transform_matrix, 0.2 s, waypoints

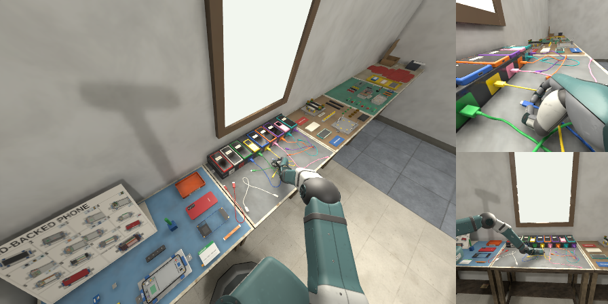R 611 522 -3, 4 71 -70, 100 -4 2, 2, tips 19 36 106, 19 58 107, 7 46 66. Base. Head 52 50. Camera -13 233 825, 40 51 -77, 79 -62 0
matrix: 0.016 0.999 0.040 0.611 0.702 -0.040 0.711 0.522 0.712 0.017 -0.702 -0.003; gripper: 0.002; thumb: 0.019 0.036 0.106; index: 0.019 0.058 0.107; middle: 0.007 0.046 0.066
base: 0.000 0.000 0.000
head: 0.908 0.873

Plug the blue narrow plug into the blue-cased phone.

matrix: 0.040 0.999 0.030 0.607 0.702 -0.049 0.711 0.522 0.711 -0.007 -0.703 0.004; gripper: 0.000; thumb: 0.020 0.056 0.093; index: 0.022 0.039 0.095; middle: 0.007 0.046 0.065
